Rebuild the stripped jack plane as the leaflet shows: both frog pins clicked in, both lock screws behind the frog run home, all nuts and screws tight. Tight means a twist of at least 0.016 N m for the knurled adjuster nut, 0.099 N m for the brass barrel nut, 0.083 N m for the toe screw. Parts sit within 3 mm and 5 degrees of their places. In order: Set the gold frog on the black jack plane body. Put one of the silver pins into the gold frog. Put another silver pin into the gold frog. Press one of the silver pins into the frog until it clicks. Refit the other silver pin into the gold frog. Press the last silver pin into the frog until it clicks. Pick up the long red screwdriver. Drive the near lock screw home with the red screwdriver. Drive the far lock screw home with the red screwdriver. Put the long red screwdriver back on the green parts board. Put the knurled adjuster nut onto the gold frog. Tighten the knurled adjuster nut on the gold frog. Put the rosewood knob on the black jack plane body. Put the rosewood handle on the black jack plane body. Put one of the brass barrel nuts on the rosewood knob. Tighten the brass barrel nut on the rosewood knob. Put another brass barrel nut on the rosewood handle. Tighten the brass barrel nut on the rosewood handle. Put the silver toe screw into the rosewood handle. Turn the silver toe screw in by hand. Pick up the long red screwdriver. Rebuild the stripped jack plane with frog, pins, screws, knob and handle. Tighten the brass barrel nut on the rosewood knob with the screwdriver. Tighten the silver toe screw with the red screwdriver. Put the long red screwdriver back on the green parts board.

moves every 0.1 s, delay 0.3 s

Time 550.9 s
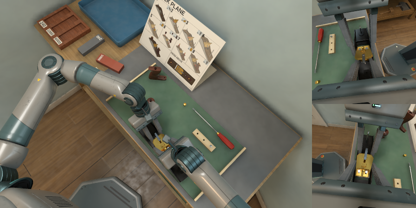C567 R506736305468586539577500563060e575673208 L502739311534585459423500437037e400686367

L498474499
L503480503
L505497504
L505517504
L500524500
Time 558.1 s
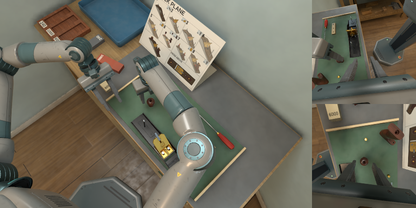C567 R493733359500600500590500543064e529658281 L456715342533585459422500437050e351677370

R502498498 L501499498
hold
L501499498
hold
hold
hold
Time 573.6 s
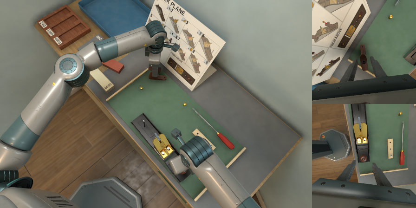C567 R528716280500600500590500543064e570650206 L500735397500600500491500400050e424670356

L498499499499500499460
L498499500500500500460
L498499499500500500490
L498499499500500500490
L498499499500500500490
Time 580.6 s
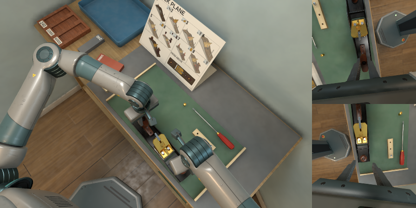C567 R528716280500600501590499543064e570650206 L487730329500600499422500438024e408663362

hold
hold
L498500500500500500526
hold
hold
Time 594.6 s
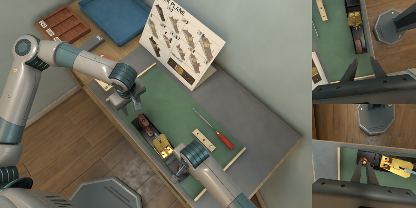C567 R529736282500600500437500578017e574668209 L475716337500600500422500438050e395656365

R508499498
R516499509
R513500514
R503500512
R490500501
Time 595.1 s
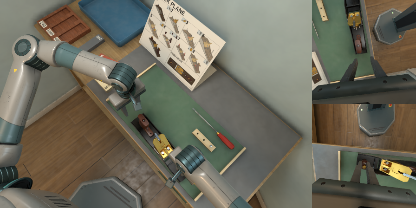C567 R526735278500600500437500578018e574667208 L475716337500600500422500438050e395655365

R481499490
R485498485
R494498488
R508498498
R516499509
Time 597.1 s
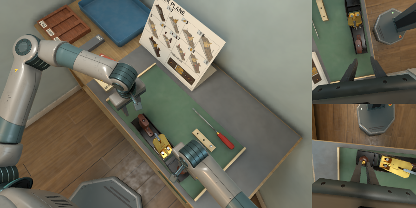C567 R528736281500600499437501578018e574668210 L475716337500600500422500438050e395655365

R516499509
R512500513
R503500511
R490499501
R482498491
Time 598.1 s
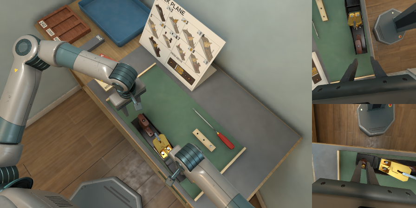C567 R525735279500600500437500578017e574667210 L475716337500600500422500438050e395656365

R503499511
R490499501
R482499492
R488499491
R498499496
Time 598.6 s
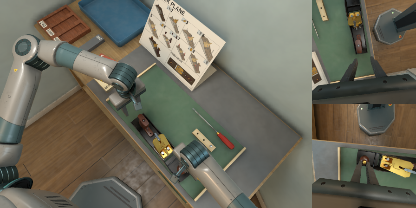C567 R529735281500600500437500578017e574667209 L475716337500600500422500438050e395655365

R504499500
R504499501
hold
hold
hold
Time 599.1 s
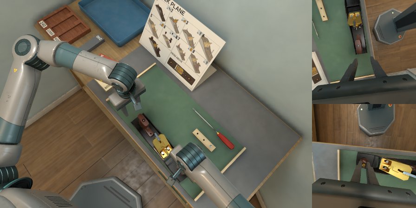C567 R527735280500600500437500578017e574667209 L475716337500600500422500438050e395655365

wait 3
R495499494
R493499490
R501499496
R510499506
R510499512500500500500
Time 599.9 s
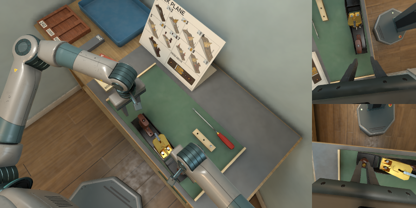C567 R527735279500600500437500578017e574667209 L475716337500600500422500438050e395655365

R503499511
R490499502
R482499491e499495503
R485499486
R494499488
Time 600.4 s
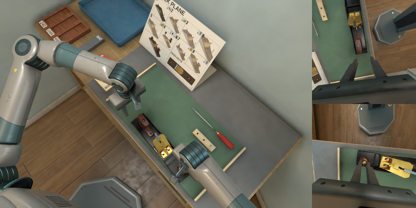C567 R528735281500600500437500578017e574668209 L475716337500600500422500438050e395655365

R507499498
R516499508
R513499514
R503499512
R490499501
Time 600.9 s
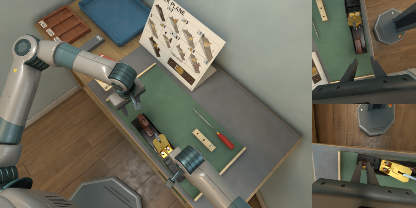C567 R526735278500600500437500577018e574667208 L475716337500600500422500438050e395655365

R481499490
R485499485
R494498488
R508499498
R516499509
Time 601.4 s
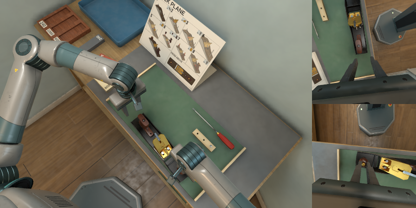C567 R526736279500600500437500578018e574667210 L475716337500600500422500438050e395656365

R513500514
R503499512e498496511
R490499501
R481498490
R484498485
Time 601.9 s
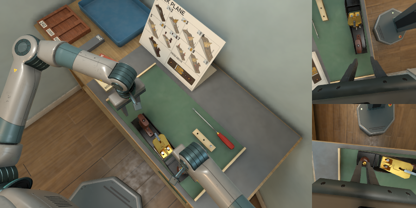C567 R528735280500600500437500578017e574668208 L475716337500600500422500438050e395656365

R494499488
R508499498
R517500509
R513499514
R503499512
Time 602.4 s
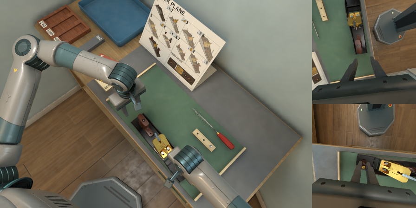C567 R525735278500600500437500578017e574667209 L475716337500600500422500438050e395655365

R489499501
R482499491
R487499490
R497499496
R504499500
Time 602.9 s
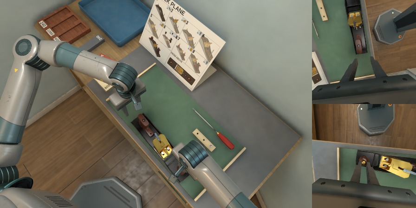C567 R528736281500600500437500578018e574668210 L475716337500600500422500438050e395656365

R504499501
hold
hold
hold
R498498495
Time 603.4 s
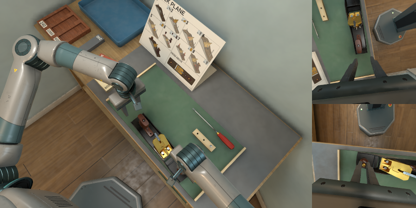C567 R527736279500600500437500578017e574668209 L475716337500600500422500438050e395656365

R498498492
R506498498
R513499507e500499500
R512499512
R504499510
R491499500
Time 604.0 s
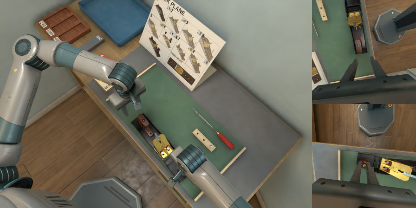C567 R527735279500600500437500577018e574668208 L475716338500600500422500438050e395656365

R482499491
R488499491
R499499496
R506499500
hold
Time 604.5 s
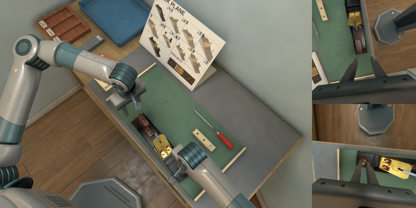C567 R527735280500600500437500578017e574667209 L475716337500600500422500438050e395656365

hold
hold
hold
R498480500 L499502506500491500500
R499462500 L501505514500481500495
R499446500e495473499 L502509526500468500500
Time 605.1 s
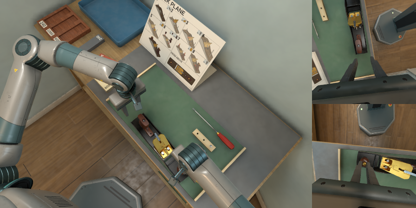C567 R528735280500600500437500578017e574668208 L475716337500600500422500438050e395656365

R498445500e494472500 L503512534501458500492
R498459500 L504514539501451499500e496504502
L505515541501448499497e498502501
L506516541501448499500
R499498499 L506516541500448500497
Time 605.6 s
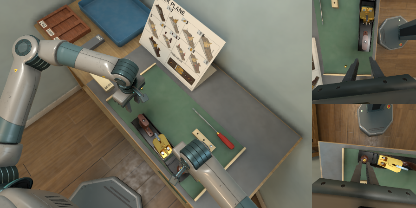C567 R528721280500600500437500578017e573660208 L476718344500600499444499417042e394656365

L506516541500448500500
L505515541501448499496
L505515541501448499500
L505515540501449499500
L504516537501453500500
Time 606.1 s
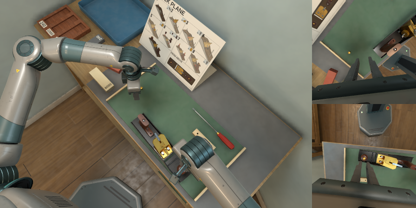C567 R528716280500600500437500578017e572658208 L479725362500600499516499401036e394658366

L503517531501460500500
L502516520501473500500
L500514511501486500497
L499509503501496499497
L499505501
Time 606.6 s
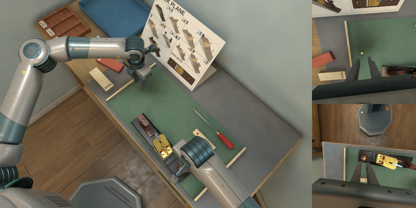C567 R528716280500600500437500578017e572658208 L481732378500600499576500435032e396662366

hold
L499500499500500500500
L499499499
hold
hold
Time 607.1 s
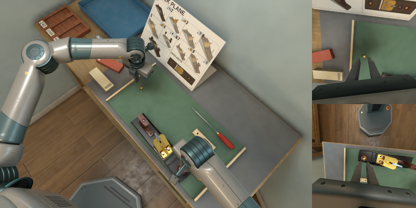C567 R528716280500600500437500578017e572658208 L481737381501600500583500445029e397664366

hold
hold
hold
L499499500
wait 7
L499512499
L500525499
L500535499500501500500e506516501
L500534500e506516501
L499523500e504512501
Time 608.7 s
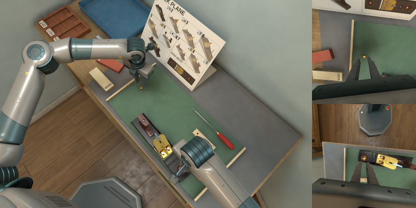C567 R528716280500600500437500578017e572658208 L481737381500600500583500445029e397664366

L498511499
L498503499
hold
hold
L499499500500500500471
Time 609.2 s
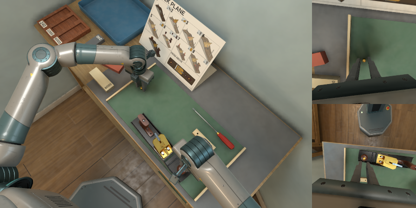C567 R528716280500600500437500578017e572657208 L482749381500600500583500444029e398670367

hold
hold
hold
hold
hold
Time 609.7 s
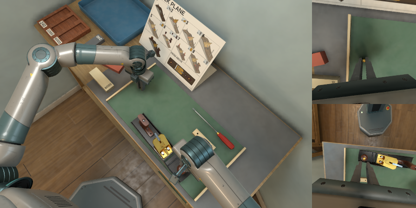C567 R528716280500600500437500578017e572657208 L481749381500600500583500444012e398670367

L499489499
L499477496500499500500
L501464485500495500500
L501457471500491500500
L502457458500487500500
L503460450500485500500
L503464445499484501500
L503466444499483501500
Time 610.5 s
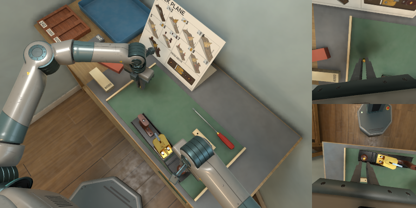C567 R528716280500600500437500578017e572657208 L482740377500600500585500448012e397665366

L503468442499483500500
L503472440500482500500e512473487
L503477438499482500500e515475486
L504482438499483500500e518475484
L503487441499484500500e518480485
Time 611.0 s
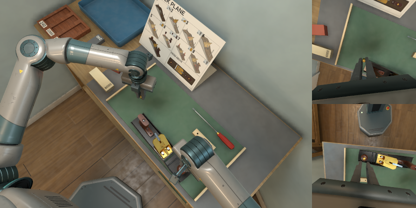C567 R528716280500600500437500578017e572657208 L484725355500600501595500469012e399653363

L502491447499486500500
L501494459499489500500
L500496472499493500500
L500498485500496500500
hold
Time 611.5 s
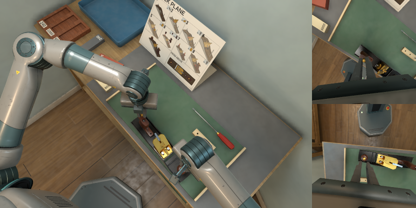C567 R528716280500600500437500578017e572658208 L486718330500600501600500492012e405642357

hold
hold
hold
hold
hold
hold
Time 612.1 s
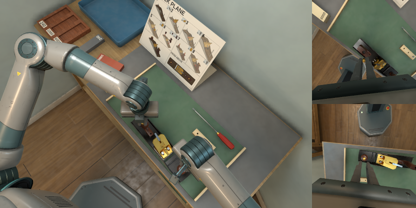C567 R528716280500600500437500578017e572658208 L486717323500600500600500499012e408640354

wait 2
L499501503
L499503507
L500506513
L500509517
L500511514
L499511509
L499508503
L499505501
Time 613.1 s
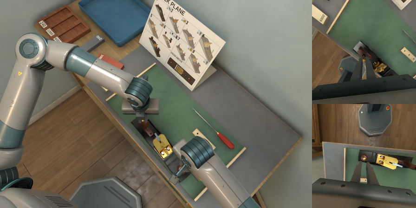C567 R528716280500600500437500578017e572658208 L487719327500600500600500499012e407642356

L499503500
hold
hold
hold
hold
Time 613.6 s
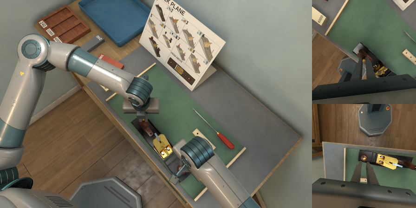C567 R528716280500600500437500578017e572658208 L487723329500600500600500499012e407644357

hold
L498501499
L498503499
L498504499
L498503500
L498502500
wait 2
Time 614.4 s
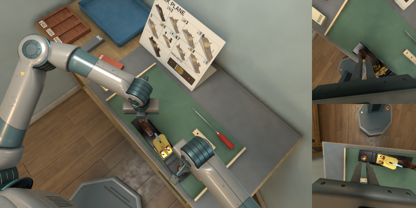C567 R528716280500600500437500578017e572658208 L487724329500600500600500499012e407645357

L498500500500516500500
L498500500500531500500
L498500500500543500500
L498500500500547500500
L498500500500548500500
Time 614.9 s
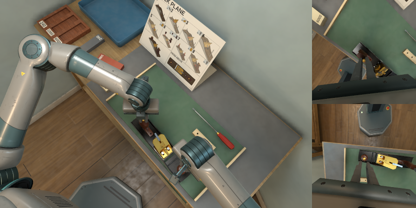C567 R528716280500600500437500578017e572658208 L487724329500600500600500496012e407646357

L498500500500546500500
L499500500500533500500
L499500500500518500510
L498500500500506500505
hold
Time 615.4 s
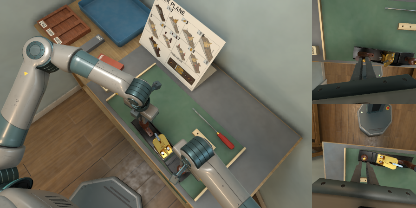C567 R528716280500600500437500578017e572658208 L487724329500600500577500436012e407651359

L499499499
L499499500500500500500
L502500504
L502502508
L495502502
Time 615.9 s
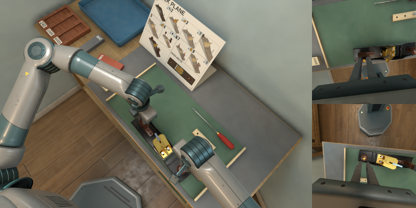C567 R528716280500600500437500578017e572658208 L487725329500600500566500425017e407652360

L487501492
L487500487
L494500488
L507499498
L516499509e514501495
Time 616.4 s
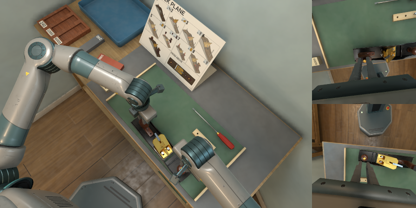C567 R528716280500600500437500578017e572658208 L486725329500600500566500425018e407653360

L512499514
L503499512
L489499501
L481499490
L485499485500500500500
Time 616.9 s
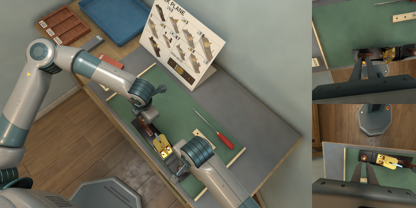C567 R528716280500600500437500578017e572658208 L489725330500600500566500425017e409652359

L494499488
L508499499
L516499509
L512500514
L502500511
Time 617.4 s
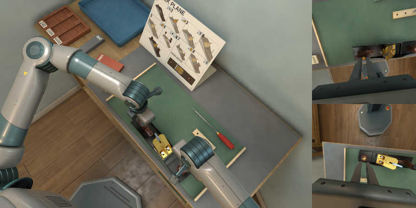C567 R527716280500600500437500578017e572658208 L485725327500600500566500425017e406652360

L489499501
L481499490
L485498485
L494499488
L508499499
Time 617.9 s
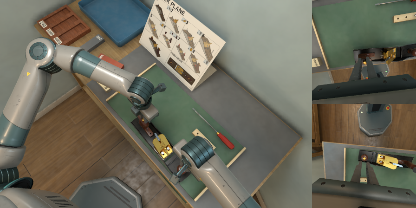C567 R528716280500600500437500578017e572658208 L487725330500600500566500425018e408653360

L516500509
L512499514
L503499511
L489499501
L481499490
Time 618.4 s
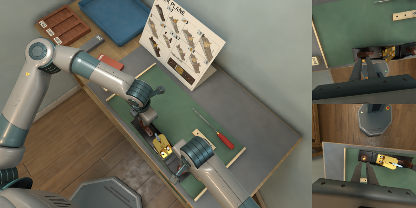C567 R528716280500600500437500578017e572658208 L488725329500600500567500425017e408652359

L485499485
L495499488
L508499499
L516499509
L512499514
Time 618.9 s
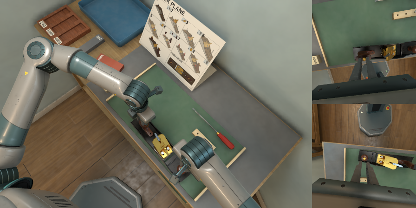C567 R528716279500600500437500578017e572658208 L485725328500600500566500425017e406652360

L503499511
L489499500
L481499490e489495503
L485499485
L495499488
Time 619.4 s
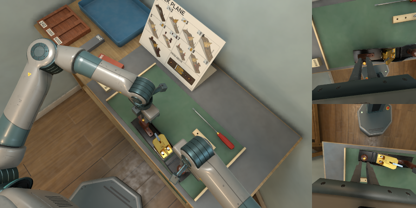C567 R528716280500600500437500578017e572658208 L488725331500600500566500425017e409653359

L508499499
L516499510
L512499514
L503499511
L489499500
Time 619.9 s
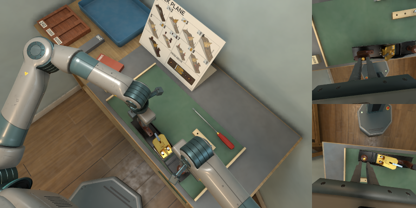C567 R527716280500600500437500578017e572657208 L486725328500600500566500425018e407651360

L481499490
L485499485
L495499488
L508499499
L516500509
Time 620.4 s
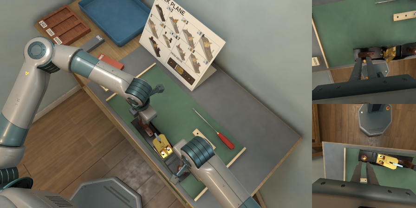C567 R528716280500600500437500578017e572657208 L486725329500600500566500425017e407652360

L509500509
L499500503
L494499498
hold
hold
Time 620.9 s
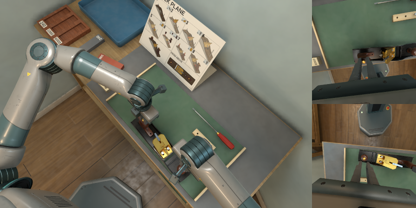C567 R528716280500600500437500578017e572657208 L488725329499600500566500425017e409652359

hold
hold
hold
hold
L498499500
